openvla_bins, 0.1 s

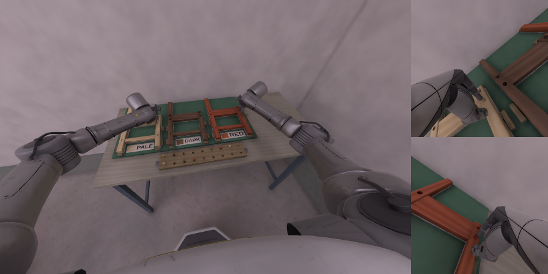R 238 -185 921, 0 64 77, -9 -77 63, 12, tips 16 32 134, 16 74 137, 7 47 80, -11 43 71. L -307 -110 858, 0 64 77, 10 77 -63, 10, tips 16 -32 134, 16 -71 136, 7 -47 80, -11 -44 71. Base. Camera 638, 0 -65 -76

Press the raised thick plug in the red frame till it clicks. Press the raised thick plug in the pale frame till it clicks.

120 132 118 129 124 118 32 128 128 128 128 126 128 128 128 128 128 128 128 133 128 119 129 131 136 29 128 128 128 128 128 128 128 128 128 128 128 128 128 128 128
